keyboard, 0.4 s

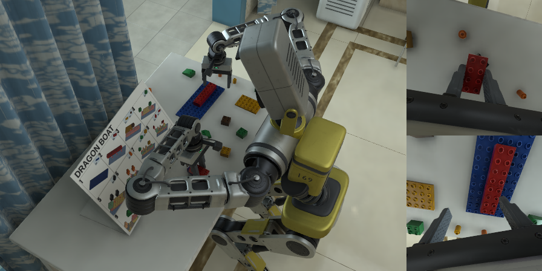R 48 1208 1200, 2 100 -1, -99 2 16, 85. L -19 1210 790, 15 98 -13, -50 -4 -87, 31. Base. Camera 1274, 0 79 61, 100 0 0

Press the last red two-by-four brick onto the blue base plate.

R> d47 r5 s20 k2 q24 l1 L> d8 r7 w106 i2 q30 j2 x10
